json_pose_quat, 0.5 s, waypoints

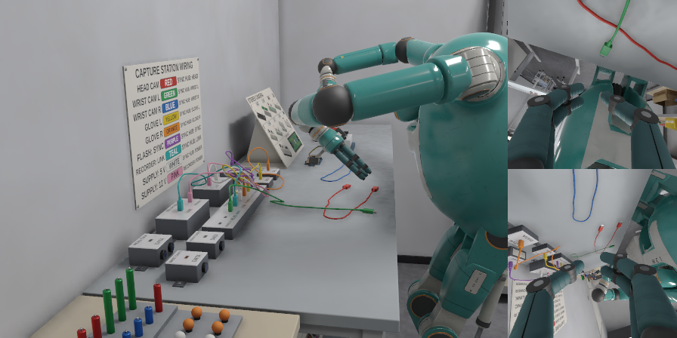R 415 -308 1005, -12 74 -67, -97 7 25, 23, tips 0 -21 145, 12 19 147, -12 19 147. L 275 127 915, -73 12 -67, 7 -96 -26, 24, tips 0 21 146, 12 -20 147, -12 -20 147. Base. Camera 200 1552 1275, 25 -94 -24, -97 -25 -3
{"right": {"position": [0.415, -0.308, 1.005], "rotation": [0.209, -0.586, 0.700, 0.351], "gripper": 0.023, "thumb": [0.000, -0.021, 0.145], "index": [0.012, 0.019, 0.147], "middle": [-0.012, 0.019, 0.147]}, "left": {"position": [0.275, 0.127, 0.915], "rotation": [0.104, -0.910, -0.084, 0.392], "gripper": 0.024, "thumb": [0.000, 0.021, 0.146], "index": [0.012, -0.020, 0.147], "middle": [-0.012, -0.020, 0.147]}, "base": [0.000, 0.000, 0.000]}

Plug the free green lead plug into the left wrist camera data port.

{"right": {"thumb": [0.000, -0.020, 0.145], "middle": [-0.012, 0.020, 0.147]}, "left": {"position": [0.274, 0.126, 0.836], "rotation": [0.098, -0.909, -0.099, 0.393]}}
